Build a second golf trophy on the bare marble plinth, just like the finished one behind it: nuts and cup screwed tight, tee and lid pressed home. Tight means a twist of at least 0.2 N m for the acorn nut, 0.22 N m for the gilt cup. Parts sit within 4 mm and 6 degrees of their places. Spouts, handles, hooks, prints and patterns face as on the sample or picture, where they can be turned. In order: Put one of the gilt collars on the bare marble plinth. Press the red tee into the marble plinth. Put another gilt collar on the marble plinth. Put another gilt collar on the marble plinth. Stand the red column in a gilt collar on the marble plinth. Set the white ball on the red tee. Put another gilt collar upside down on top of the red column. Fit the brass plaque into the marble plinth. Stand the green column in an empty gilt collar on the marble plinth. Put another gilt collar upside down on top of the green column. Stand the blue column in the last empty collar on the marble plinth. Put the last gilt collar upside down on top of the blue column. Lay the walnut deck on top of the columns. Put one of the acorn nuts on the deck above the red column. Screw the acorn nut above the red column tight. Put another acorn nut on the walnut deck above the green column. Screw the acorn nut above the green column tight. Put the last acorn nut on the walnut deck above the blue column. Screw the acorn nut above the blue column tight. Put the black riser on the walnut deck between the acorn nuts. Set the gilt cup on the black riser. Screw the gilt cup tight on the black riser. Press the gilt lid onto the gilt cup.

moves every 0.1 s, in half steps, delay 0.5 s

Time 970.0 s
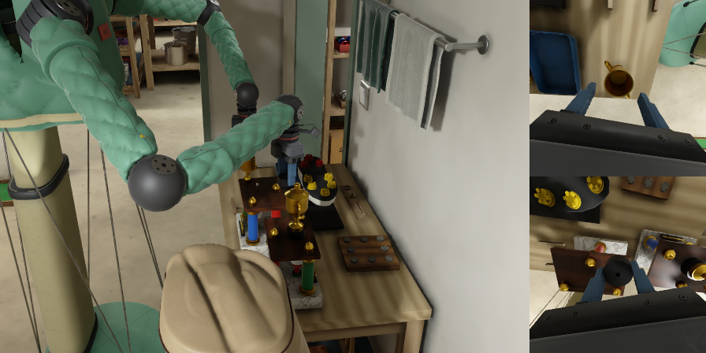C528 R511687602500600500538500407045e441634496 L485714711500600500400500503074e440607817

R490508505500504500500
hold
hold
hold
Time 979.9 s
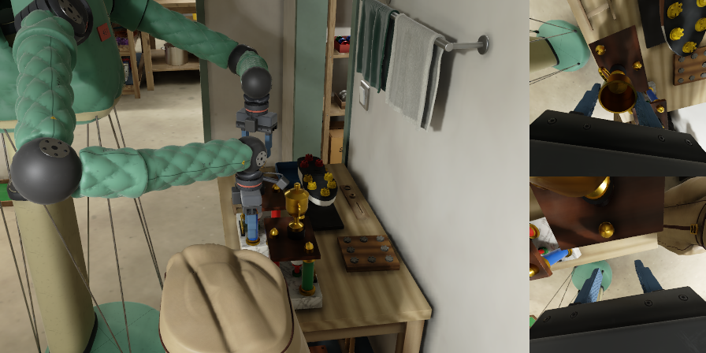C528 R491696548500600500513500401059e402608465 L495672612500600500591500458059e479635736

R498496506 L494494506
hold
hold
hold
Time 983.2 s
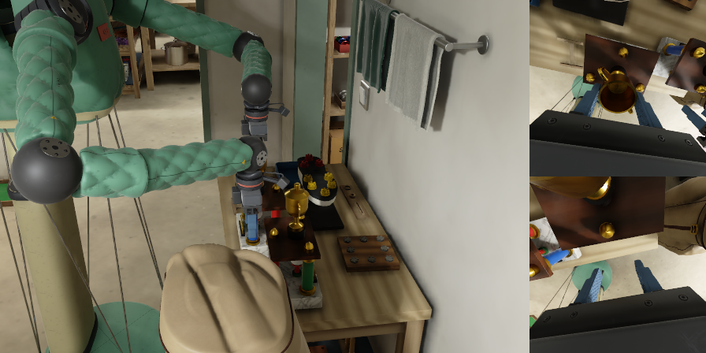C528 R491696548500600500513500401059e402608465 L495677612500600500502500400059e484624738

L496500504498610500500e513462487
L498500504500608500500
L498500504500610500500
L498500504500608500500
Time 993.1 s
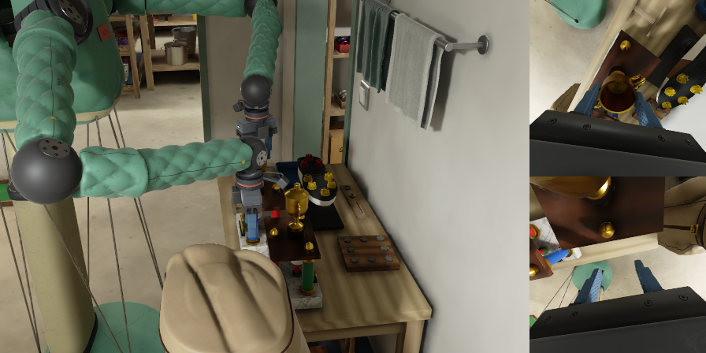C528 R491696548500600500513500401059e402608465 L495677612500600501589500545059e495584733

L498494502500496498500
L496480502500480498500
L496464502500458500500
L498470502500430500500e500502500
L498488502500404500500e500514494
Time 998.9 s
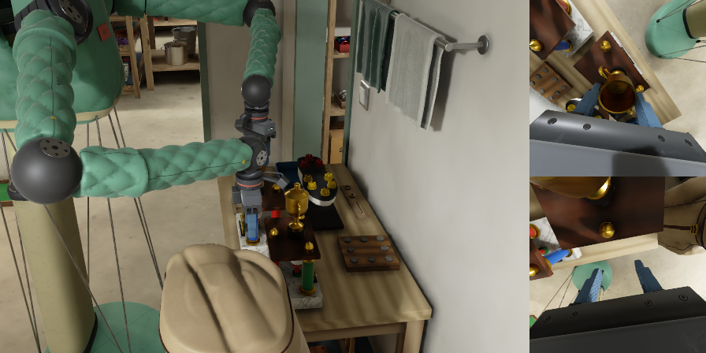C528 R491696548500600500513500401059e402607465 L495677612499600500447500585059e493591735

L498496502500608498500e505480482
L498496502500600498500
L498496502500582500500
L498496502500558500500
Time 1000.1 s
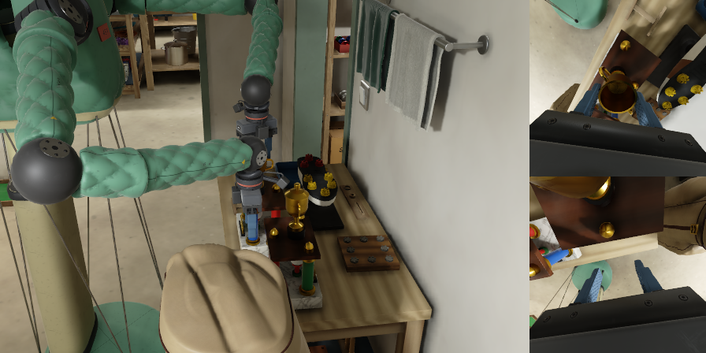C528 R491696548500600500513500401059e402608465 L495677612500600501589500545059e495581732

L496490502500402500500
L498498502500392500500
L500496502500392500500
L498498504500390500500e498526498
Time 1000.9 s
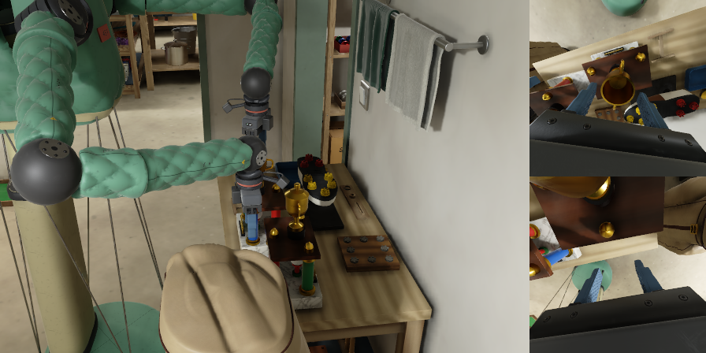C528 R491696548500600500513500401059e402608465 L495672612500600500516500599072e494583734

L496498502500392500500
L496498502500390500500
L496498502500392500500e496530498
L498498502500392500500
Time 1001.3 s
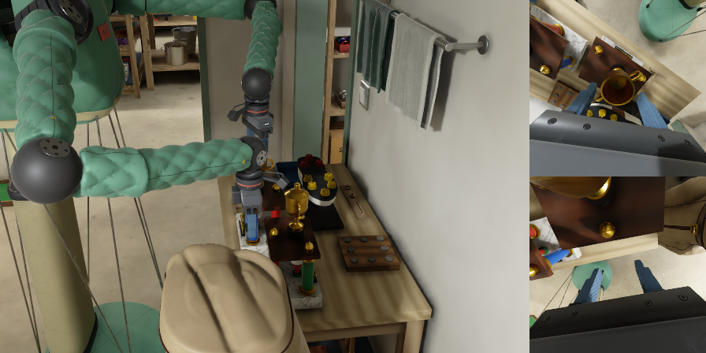C528 R491696548500600500513500401059e402608465 L495672612500600500447499585072e494586735

L498496502500392500500e496528496
L496498502500390500500
L496496502500392500500
L496498502500390500500e494534494
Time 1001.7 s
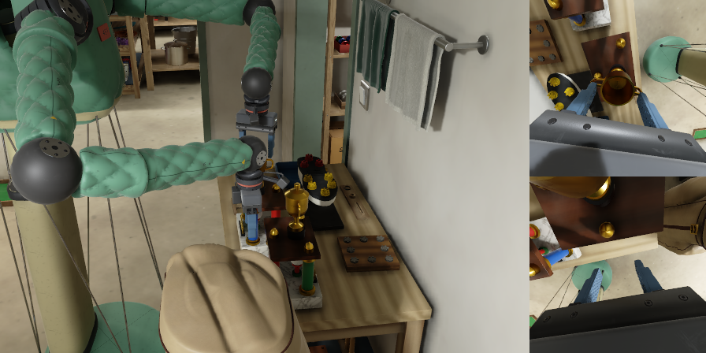C528 R491696548500600500513500401059e402608465 L495672612499600500400499509072e493593736

L498498500500392500500
L498498502500390500500
L496498502500390500500e494534492
L496500502500396500500
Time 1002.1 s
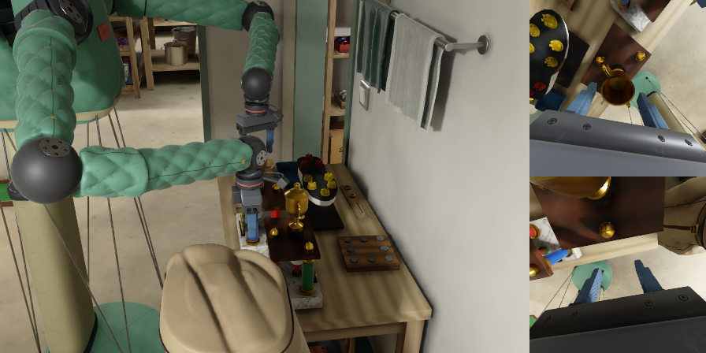C528 R491696548500600500513500401059e402608465 L495672612499600500425499433072e491600738

L496516500500412500500
L498530502500434498500
L498522502500464498500
L498504502500490500460
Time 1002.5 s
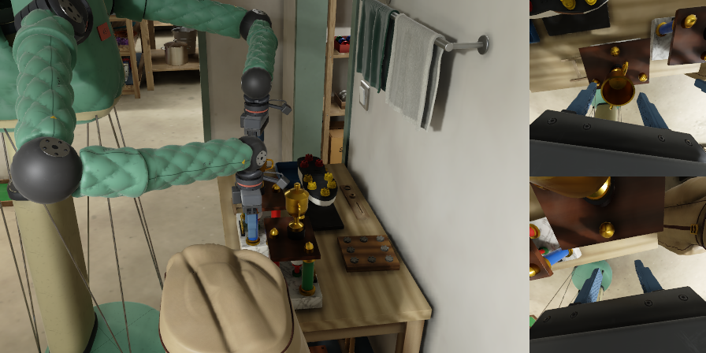C528 R491696548500600500513500401059e402607465 L495672612500600499487499401072e490605738

L496498502500500500460
L496498502500500500460
L496496502500500500460
L496496502500500500490
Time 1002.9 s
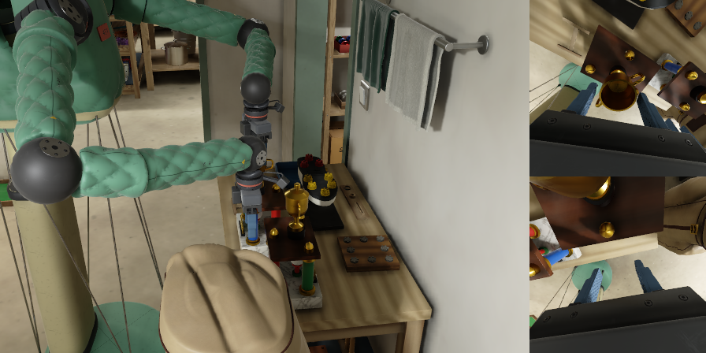C528 R491696548500600500513500401059e402608465 L495677612500600500545499411072e487614738

L496496502500500500490
L496496502500502500490
hold
L496496502500500500500
hold
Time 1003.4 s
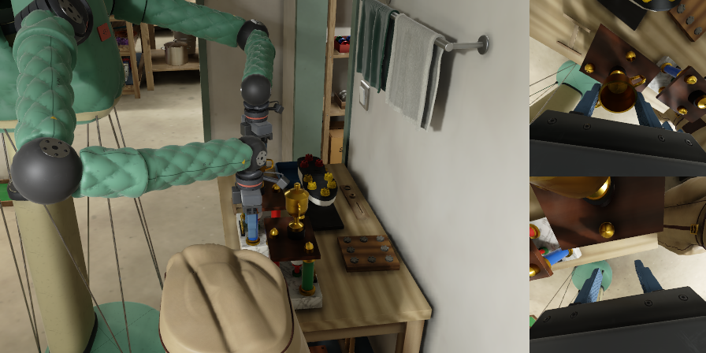C528 R491696548500600500513500401059e402608465 L495677612500600500546500411059e487614738

hold
L496496502500546500500e507482490
L496498502500592500500
L496498502500608500500e513462489
L496498502500608500500
L496498502500608500500
L496498502500608500500e511468487
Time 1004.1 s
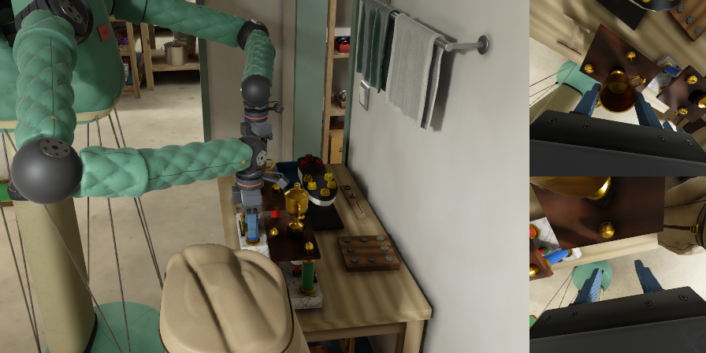C528 R491696548500600500513500401059e402607465 L495677612500600500542500409059e488612738

L496498504500610500500
L496498504500610500500
L498498504500610500500e507474490
L498498504500610500500
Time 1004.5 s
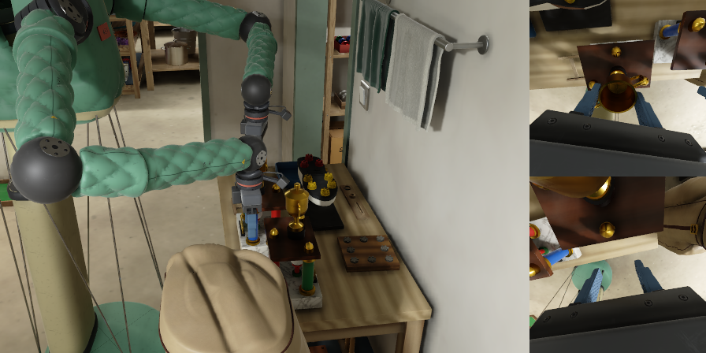C528 R491696548500600500513500401059e402607465 L495677612500600500464500407059e490604737

L498498504500610500500e507474486
L498498502500608500500
L498498502500608500500e507474484
L498498502500610500500
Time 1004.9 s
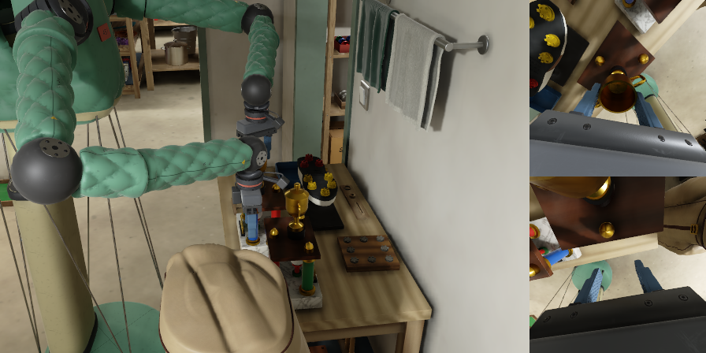C528 R491696548500600500513500401059e402608465 L495677612500600500412500453059e492599737

L498498502500608500500
L498498502500610500500
L498498502500610500500e505480484
L498498502500608500500
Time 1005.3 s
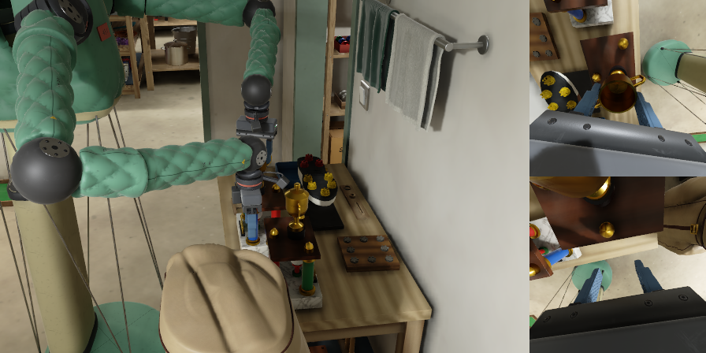C528 R491696548500600500513500401059e402608465 L495677612500600500410500543059e493590735

L498498502500600500500
L498498502500572500500
L498498502500542500500e503492486
L498498502500530500500
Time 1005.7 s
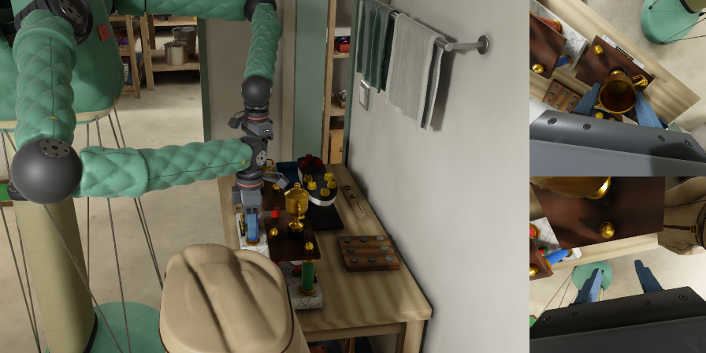C528 R491696548500600500513500401059e402608465 L495677612500600500470500595059e494586733

L498498502500528500500
L498498502500528500500
L498498502500528500500
L498498502500528500500
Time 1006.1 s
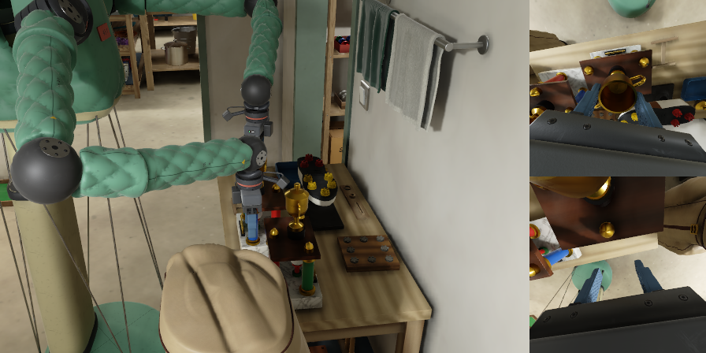C528 R491696548500600500513500401059e402608465 L495677612500600500532500595059e495582732

L498498502500526500500
L498496502500498500500
hold
L498496502500494500500
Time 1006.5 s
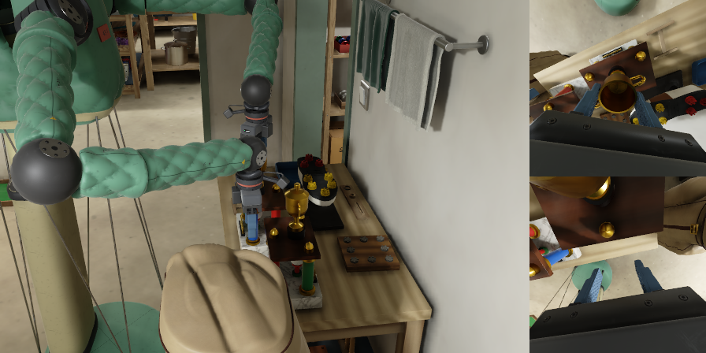C528 R491696548500600500513500401059e402608465 L495677612500600500549500587059e495581732

hold
hold
L498496502500510500500
L498496502500522500500
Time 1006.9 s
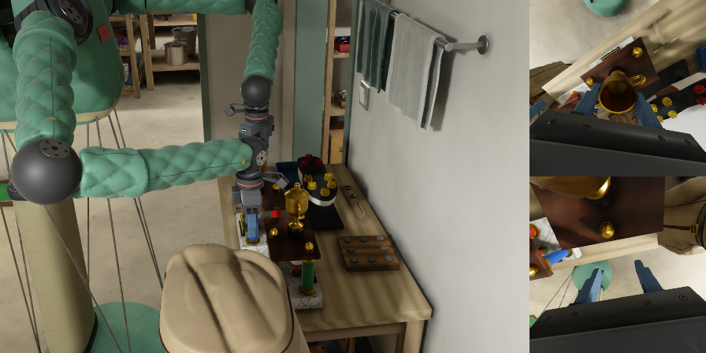C528 R491696548500600500513500401059e402608465 L495677612500600501558500582059e495581732

L498496502500520500500
L498496502500510500513
hold
hold
L496498502
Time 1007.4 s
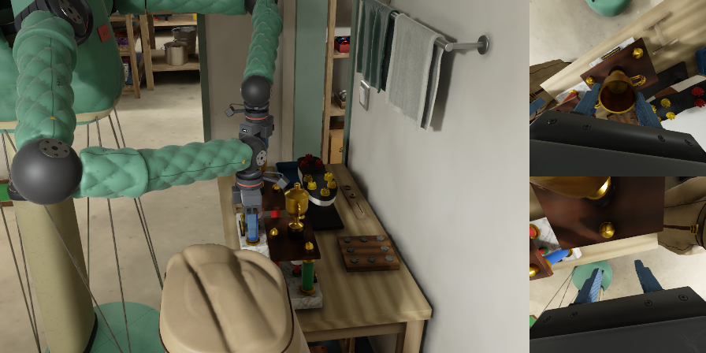C528 R491696548500600500513500401059e402608465 L495677612500600501559500581059e495581732

hold
hold
hold
L496478502
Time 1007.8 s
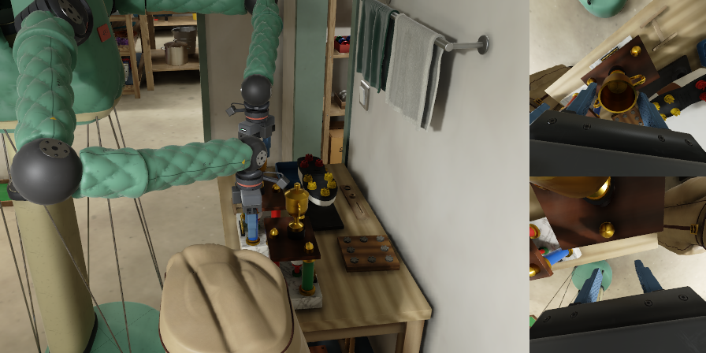C528 R491696548500600500513500401059e402608465 L495677612500600501565500576072e495581732

L498460504500500500460
L503452514e500472506
L508458528500498500500
L521468549500496500500
L528482568500494500500
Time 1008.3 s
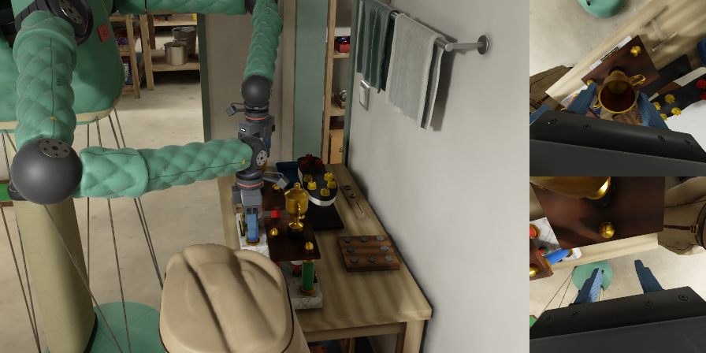C528 R491696548500600500513500401059e402608465 L495677612500600501566500575072e495580732

L539494586500492500500
L541506592500490500500e482502569
L544516596500488500500e478506569
L544520594500488500500e478512563
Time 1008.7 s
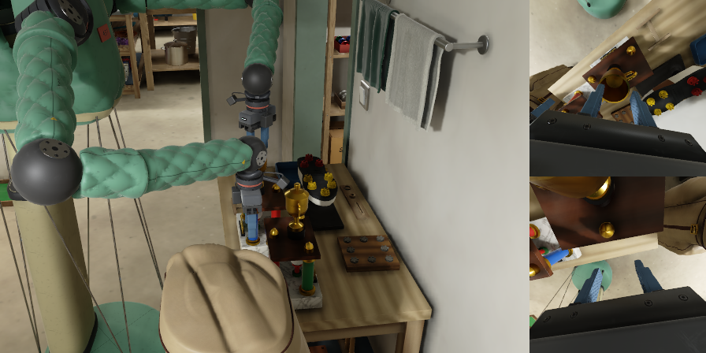C528 R491696548500600500513500401059e402608465 L497668616500600500565500576032e494574738

L544526594500486500500
L541532590500486498500
L541536592500486498500
L541538592500486500500e477524545
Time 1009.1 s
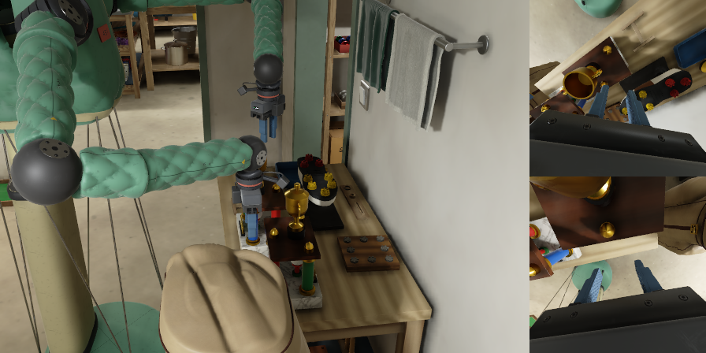C528 R491696549500600500513500401059e402608465 L506668634500600500560500580032e490573755

L541542588500484500500e478522539
L541542586500484500500e478524537
L539546586500484500500e480530531
L539546584500484498500e482528527
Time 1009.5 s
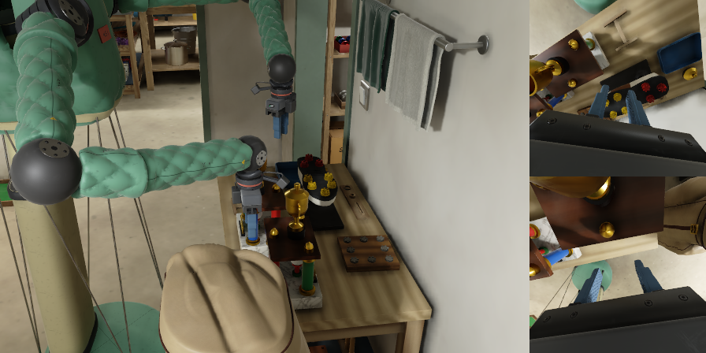C528 R491696548500600500513500401059e401608464 L516675654500600500552500586032e483577771

L541550586500484498500e483528523
L541550582500486500500
L539552584502486500500
L539554582500486498500
